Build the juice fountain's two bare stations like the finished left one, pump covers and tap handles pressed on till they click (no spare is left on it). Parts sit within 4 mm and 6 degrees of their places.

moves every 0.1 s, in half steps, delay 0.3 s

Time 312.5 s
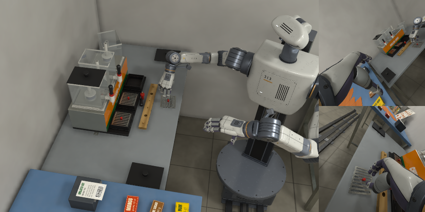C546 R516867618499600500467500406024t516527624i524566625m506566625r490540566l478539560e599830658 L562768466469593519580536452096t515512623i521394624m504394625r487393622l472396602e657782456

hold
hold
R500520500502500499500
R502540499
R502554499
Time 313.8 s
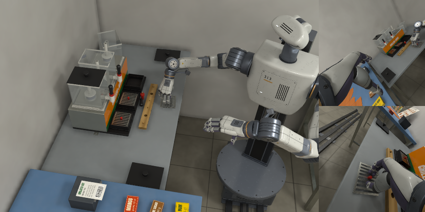C546 R516878618500600500468500405024t515527624i524566625m506566625r490540566l478539560e600833655 L562768466469593519580536452096t515512623i521394624m504394625r487393622l472396602e656782456

Rt499499500i500500501m500501500r500500501l501500500
Rm500503501r500500502l500500501
Ri501503501r500500502
Rt500497501m500502501l500500501
Rt500503501i500494500m500496501
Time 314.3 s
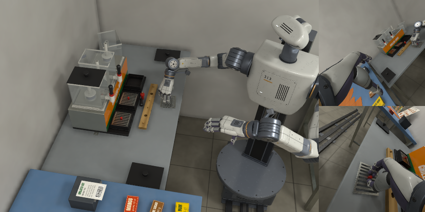C546 R516879618500600500468501405014t515535622i523564625m506563624r490540564l479540558e600833655 L562768466469593519580536452096t515512623i521394624m504394625r487393622l472396602e657782456

Ri500494500
Rt501504500i500494500m500495500
Rt501506500i500493500m500494500
Rt500505500i500499500m500494500
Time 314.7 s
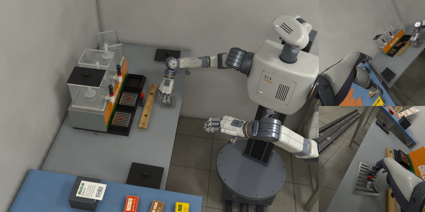C546 R516878618500600500468500405020t514529624i524563626m506564625r490540566l479539560e600833655 L562768466469593519580536452096t515512623i521394624m504394625r487393622l472396602e657782456

Rt500504500i500500499m500495500
Rt500500499m500494500
Rm500494500
Rt500504499i499498500m500499499
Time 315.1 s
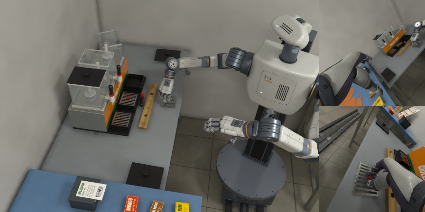C546 R516878618500600500468500405009t515534625i524559626m506557626r490540566l479539560e600833655 L562768466469593519580536452096t515512623i521394624m504394625r487393622l472396602e657782456

Rt501509498i499496499m500498497r500500498l500500498
Rt501514497i499494499m499497497r500500497
Rt501514496i499494498l501500497
Rr500500497l501501497
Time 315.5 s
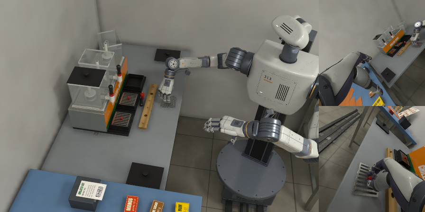C546 R516878618500600500468500405009t515533624i524559625m506555626r490540566l479539560e600833655 L562768466469593519580536452096t515512623i521394624m504394625r487393622l472396602e657782456

Rr500500497
Rl501500498
Rr500500497l500500498
hold
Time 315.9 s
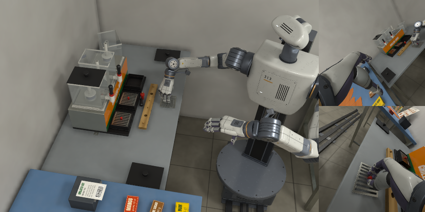C546 R516878618500600500468500405008t515535625i524560626m506555625r490540563l479540556e600833655 L562768466469593519580536452096t515512623i521394624m504394625r487393622l472396602e657782456

Rt501515495i499492497m500494497r500501497l500500498
Rt502520493i498489497m500492496l500501498
R500500500t502521492i498489496r500501498
R500490500m500491496r500501498l500501498
R500478500
R500468500t502518494i498490497m500494497r500501499l500501499
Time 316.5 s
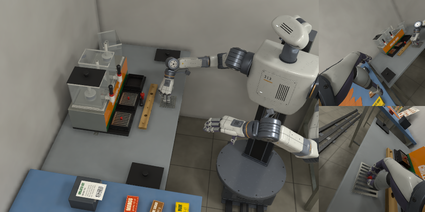C546 R516878618500600500468500405007t515535625i524560626m506555625r490541558l479540553e600833655 L562768466469593519580536452096t515512623i521394624m504394625r487393622l472396602e657782456

R500468500t501515495i499492497m499495498r499501499
R500476500
R499486498r499501499
R500494500i498490497m500497498
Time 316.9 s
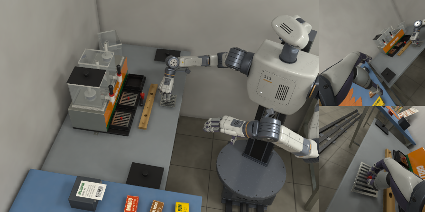C546 R516875618500600500468501405007t516535625i524560626m507554625r490542557l478541551e600832656 L562768466469593519580536452096t515512623i521394624m504394625r487393622l472396602e656782456

R500496500t501516494i497488496m500497498
Rt502517493i497487496m500497498
Rt502518493i497486495
hold
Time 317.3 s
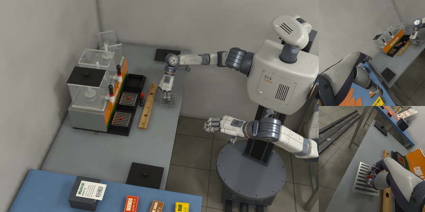C546 R516872618500600500468500405003t515537624i525562626m506550623r490543556l478542551e599831657 L562768466469593519580536452096t515512623i521394624m504394625r487393622l472396602e657782456

hold
R500484500
R500468500
R500468500
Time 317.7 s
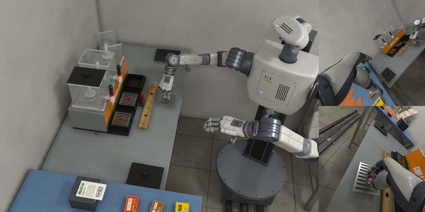C546 R516872618500600500468500405002t515539624i525563627m506548622r489543556l478542551e599831657 L562768466469593519580536452096t515512623i521394624m504394625r487393622l472396602e656782456

R500482500
hold
hold
hold
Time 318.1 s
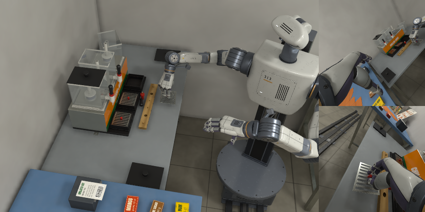C546 R516867619500600501468501405002t515539624i525563627m506548622r489543556l478542551e599830658 L562768466469593519580536452096t515512623i521394624m504394625r487393622l472396602e656782456

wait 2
B496499496
B485494485
R501498502 B470488470
B458483458
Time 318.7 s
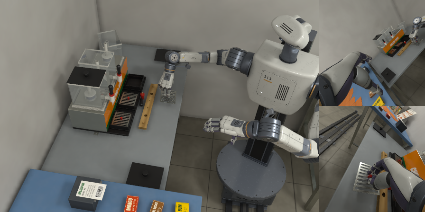C546 R516867619500600500468501405002t515539624i525563627m506548622r489543556l478542551e599829658 L562768466469593519580536452096t515512623i521394624m504394625r487393622l472396602e657782456

B452479452
B454478453
B462480460
B477486474
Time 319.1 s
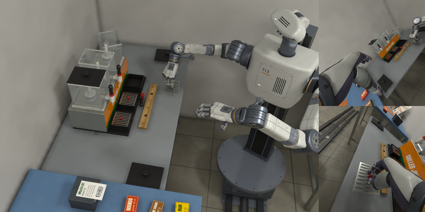C546 R523867646500600501459501409002t515539624i525563627m506548622r489543556l478542551e607829674 L554768489471593522575536444096t515512623i521394624m504394625r487393622l472396602e649782468

B491494488
hold
hold
hold
